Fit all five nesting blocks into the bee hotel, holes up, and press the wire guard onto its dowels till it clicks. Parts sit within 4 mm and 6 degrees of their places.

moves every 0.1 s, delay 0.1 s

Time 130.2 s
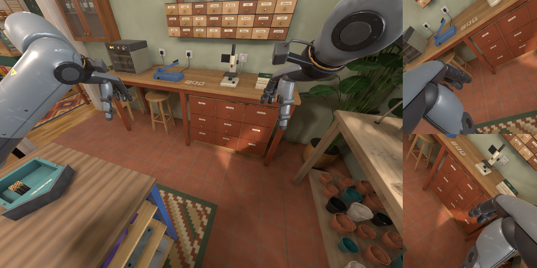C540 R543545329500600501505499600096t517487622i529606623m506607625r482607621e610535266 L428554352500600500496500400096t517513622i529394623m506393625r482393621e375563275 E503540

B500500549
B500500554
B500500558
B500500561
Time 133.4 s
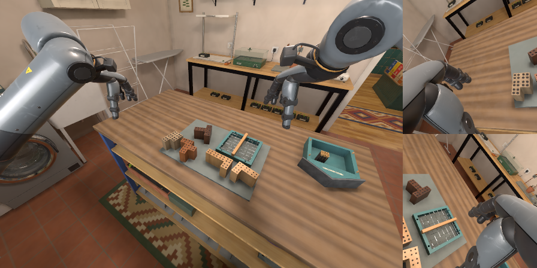C540 R548546332501600501505499600096t517487622i529606623m506607625r482607621e617537267 L432555355501600500496500400096t517513622i529394623m506393625r482393621e382562279 E503540

B502500564
B500500558
B499500551
R508502497 L507499499 B499500546
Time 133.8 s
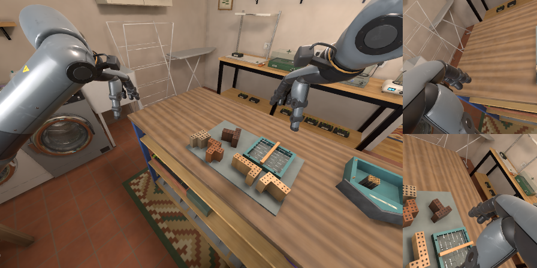C540 R552545328501600501505499600096t517487622i529606623m506607625r482607621e625535258 L437555351501600500496500400096t517513622i529394623m506393625r482393621e388560276 E503540

B500500541
B500500538
R502503502 B500500533
R506502498 B500500529
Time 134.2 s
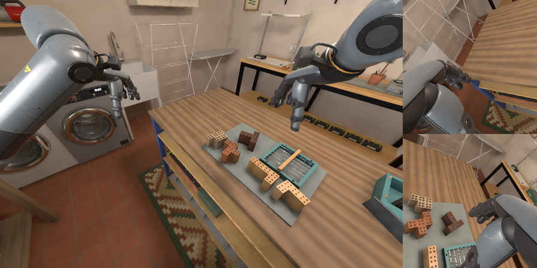C540 R552545328501600501505499600096t517487622i529606623m506607625r482607621e624535258 L437555352501600500496500400096t517513622i529394623m506393625r482393621e387560277 E503540

B500500522
L505500500 B499500518
R504503500 B500500513
B500500509
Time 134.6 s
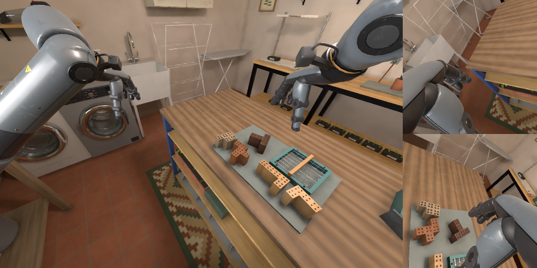C540 R552545329501600501505498600096t517487622i529606623m506607625r482607621e624535257 L437554352500600500496500400096t517513622i529394623m506393625r482393621e387560278 E503540

R503502500
hold
hold
hold
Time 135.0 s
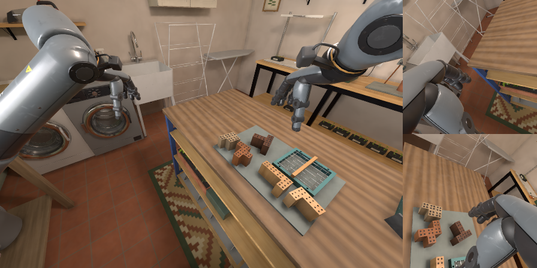C540 R553545328501600501505499600096t517487622i529606623m506607625r482607621e624535257 L437555352500600500496500400096t517513622i529394623m506393625r482393621e387560277 E503540

hold
hold
hold
hold
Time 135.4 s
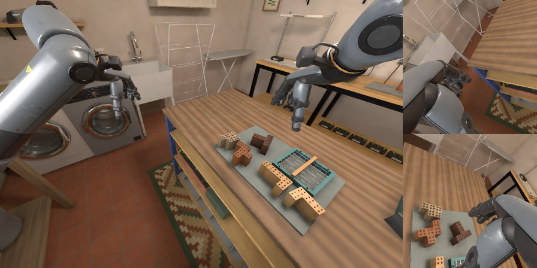C540 R552545328501600501505499600096t517487622i529606623m506607625r482607621e624535257 L437555352500600500496500400096t517513622i529394623m506393625r482393621e387560277 E503540

R503502499500500500500 L502500500 E499500
R503502499 E484500
E456500
E421500
E392500
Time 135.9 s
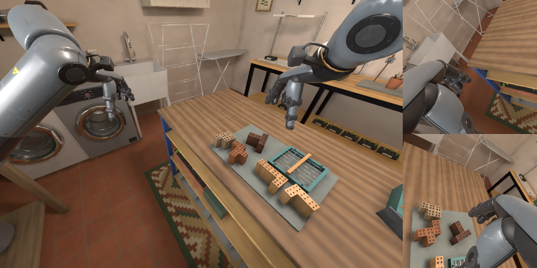C540 R546545331501600502499498600096t517487622i529606623m506607625r482607621e622535265 L430554348500600500502500400096t517513622i529394623m506393625r482393621e384560270 E500540

E376500
E378500
E396500
E430500
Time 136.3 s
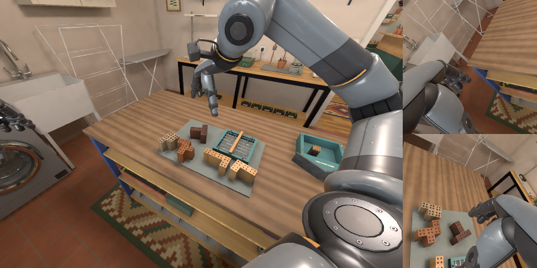C540 R491545342501600502452498588096t517487622i529606623m506607625r482607621e589535319 L381555303500600500548500412096t517513622i529394623m506393625r482393621e376560213 E472540

hold
hold
hold
hold
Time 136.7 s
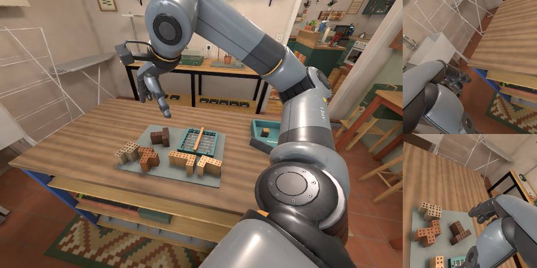C540 R465545338500600502433498574096t517487622i529606623m506607625r482607621e565535338 L366555274500600501567500426096t517513622i529394623m506393625r482393621e383560185 E458540

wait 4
Rr501487501
Rr503461495
Rr505439469
Rr504448452
